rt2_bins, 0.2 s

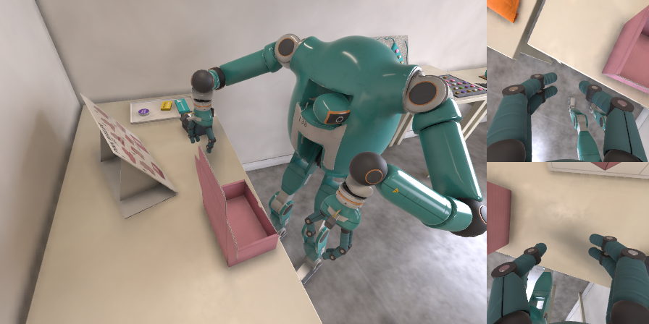R 422 -282 138, 10 0 -99, 1 -100 0, 65, tips 0 -42 146, 12 40 147, -12 41 147. L 446 252 136, 32 -1 -95, 1 -100 2, 33, tips 0 26 145, 12 -24 146, -12 -24 146. Base. Camera 834 343 699, -54 -53 -66, -73 69 4

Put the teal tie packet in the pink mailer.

0 128 128 128 128 128 128 122 128 128 128 128 128 128 128 128 128 128 128 128 128 128 128 189 128 128 128 128 128 128 128 128 128 126 103 141
